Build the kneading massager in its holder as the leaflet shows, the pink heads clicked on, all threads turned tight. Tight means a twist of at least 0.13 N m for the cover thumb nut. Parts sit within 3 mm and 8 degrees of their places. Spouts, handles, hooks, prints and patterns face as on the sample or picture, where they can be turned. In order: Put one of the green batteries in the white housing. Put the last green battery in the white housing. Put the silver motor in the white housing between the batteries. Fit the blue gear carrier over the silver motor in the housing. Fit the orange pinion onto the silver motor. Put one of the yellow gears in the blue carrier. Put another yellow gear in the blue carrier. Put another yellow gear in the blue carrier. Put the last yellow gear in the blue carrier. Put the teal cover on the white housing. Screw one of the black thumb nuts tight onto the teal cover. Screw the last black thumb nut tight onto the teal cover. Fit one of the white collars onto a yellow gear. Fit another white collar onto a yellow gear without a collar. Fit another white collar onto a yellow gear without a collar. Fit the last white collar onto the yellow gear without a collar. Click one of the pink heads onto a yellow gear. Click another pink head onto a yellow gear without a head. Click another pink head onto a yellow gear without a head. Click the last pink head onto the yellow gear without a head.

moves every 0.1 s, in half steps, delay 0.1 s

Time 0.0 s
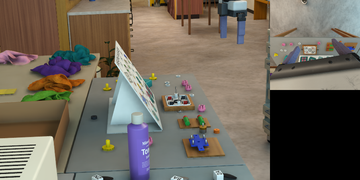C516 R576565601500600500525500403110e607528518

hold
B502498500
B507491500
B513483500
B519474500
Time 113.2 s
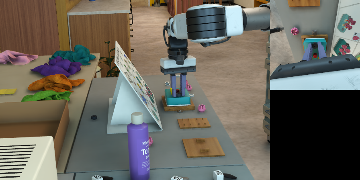C516 R532610600500600500403500477019e541536511

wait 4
R500498498502486500510
R500498498502468500506
R500498500500438500500
R500498500500412500500
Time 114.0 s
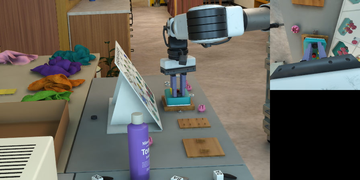C516 R532610600500600500410500456019e541536511

R500498500500396500500
R500500500500392500500
R500500500500392500500e501516496
R500500500500394500500
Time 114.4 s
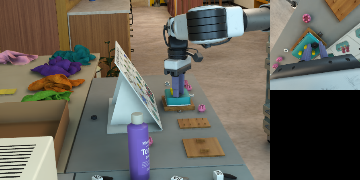C516 R532610600500600500463500407025e542537511

R500500500502394500500
R500500500500392500500
R500500500500392500500
R500500500500394500500
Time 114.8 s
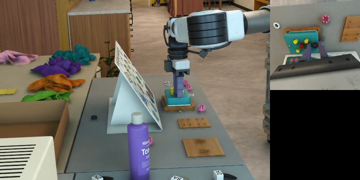C516 R532610600500600500537500407025e542539511

R500500500502394500500e503516495
R500500500502392500500
R500500500500392498500
R500500500500392498500
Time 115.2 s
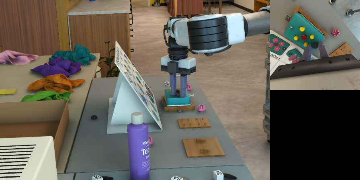C516 R532610600500600500591500458025e542542510

R500500500500394500500e502516498
R500500500500402500484
R500500500500448500500
R500500500500504500500
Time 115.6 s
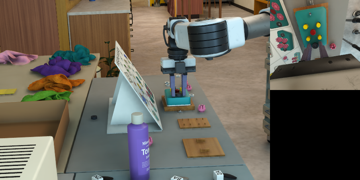C516 R532610600500600500598500518025e542544510

R502500500500558500500
R500500500500588500500
R500500500500604502500
R500500500500608502500
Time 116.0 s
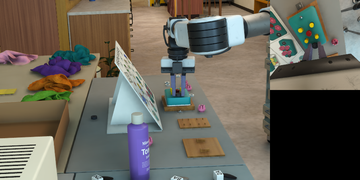C516 R532610600500600501594500466019e542542510

R500500500500608500500e500490498
R498500500500606500500
R498500500500606502500
R498500500500608502500
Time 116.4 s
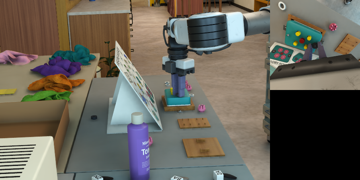C516 R532610600501600500545500411019e542540510

R498500500500608502500
R498500500500608502500e500496500
R498500500500608502500
R498500500500608502500
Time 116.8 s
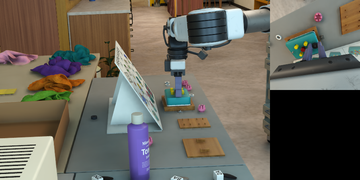C516 R532610600501600500471500404019e542538511

R498500502500606502500
R498500502500606502500
R498500502500608502500
R498500500500602502500
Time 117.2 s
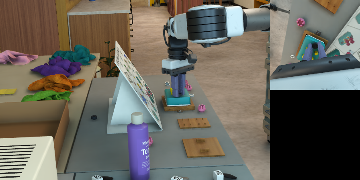C516 R532610600500600500418500442019e541536511

R500500500500566502500
hold
R500500500500504500500
hold
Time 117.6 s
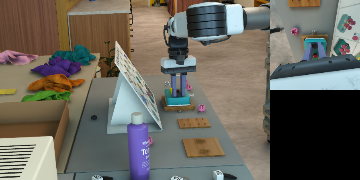C516 R532610600500600500403500478019e541535511

hold
hold
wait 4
R500500500500486500510
R500500500500468500507
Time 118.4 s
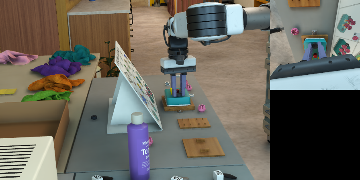C516 R532610600500600500403500477019e541535511

R500500500500438500500e500512500
R500500500500412500500
R500502500500396500500
R498500500500394500500
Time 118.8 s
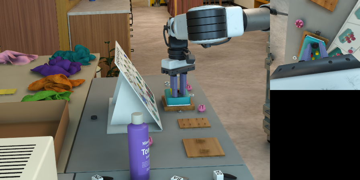C516 R532610600500600500431500427026e541537511

R500500500500392500500
R500500500502392500500e501516496
R500500500502392500500
R500500500500394500500
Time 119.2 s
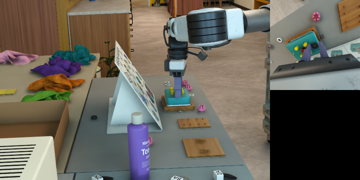C516 R532610600500600501500501400026e542539510

R500500500500394500500
R500500500500394500500
R500500500500392500500e501514496
R500500500500392500500
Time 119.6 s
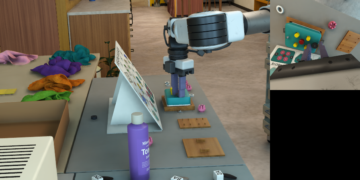C516 R532610600500600500561500421026e542540511

R500500500502392500500
R500500498500394500500
R500500500500394498500e502518498
R500500500500402500484
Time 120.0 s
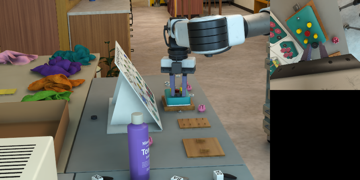C516 R532610600500600500600500493026e542543510

R500500500500448500500
R500500500500504500500
R500500500500556500500
R500500500500588500500
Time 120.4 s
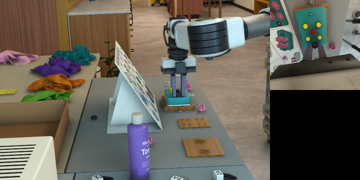C516 R532610600500600500600500501019e542544510

R500500500500604500500
R500500500500608500500e500490498
R500500500500608500500
R500500500500606500500
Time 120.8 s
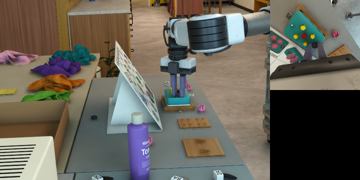C516 R532610600500600500574500433018e542541510

R500500500500606500500
R500500500500608502500
R500500500500608502500e500494500
R500500500500604500500
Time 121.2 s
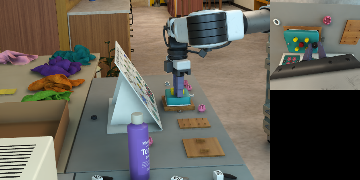C516 R532610600500600500509500400019e542539511

R500500500500470500500
hold
hold
hold
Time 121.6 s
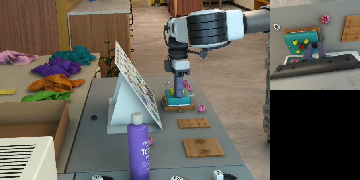C516 R532610600500600500521500402018e542539511

hold
R498500500500512500500
R498500500500524500500
R500500500500520500500
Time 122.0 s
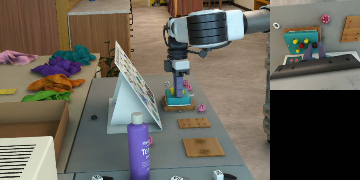C516 R532610600500600500514500401018e542539511

R500500500
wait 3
R500500500500502500510
R500500500500502500507
hold
hold
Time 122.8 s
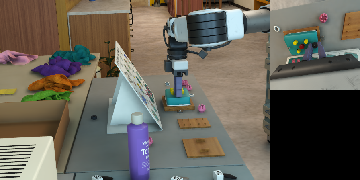C516 R532610600500600500511500401018e542539511

hold
hold
R500496500
R494480499500496500500
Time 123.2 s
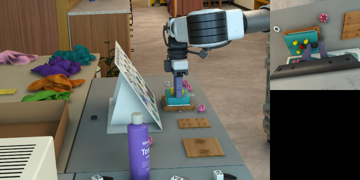C516 R532610600500600500510500400025e542538511

R485460496500490500500
R464438492500474500500
R447424486500458500500
R432414483500440500500
